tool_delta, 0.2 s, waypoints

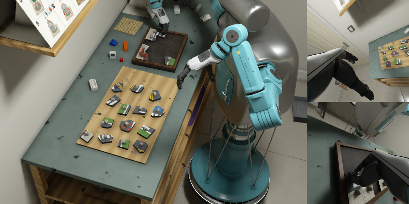R 80 1458 1951, -2 100 4, 48 4 -88, 4, tips 15 33 124, 16 60 125, 7 44 72. L 168 1034 1102, 0 100 0, 98 0 21, 96, tips 15 12 123, 21 -106 124, 4 -106 125. Base. Camera 1509, 1 72 70, 100 -2 0

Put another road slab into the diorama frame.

R500500500500500500505t500497500i500503500m500500500 B500500500
